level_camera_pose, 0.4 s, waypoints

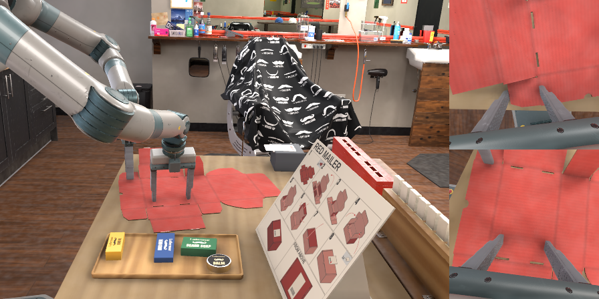R -147 576 1301, -7 96 27, 97 0 25, 95. L -316 579 1494, 2 100 -6, 25 -7 -97, 71. Base. Camera 594, 1 31 95, 100 -3 0
R463644575493596527597500525095 L421645624502600494525493403071 B500500500

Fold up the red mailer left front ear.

R463648575493596527597500525096 L422642622502600493525493403070
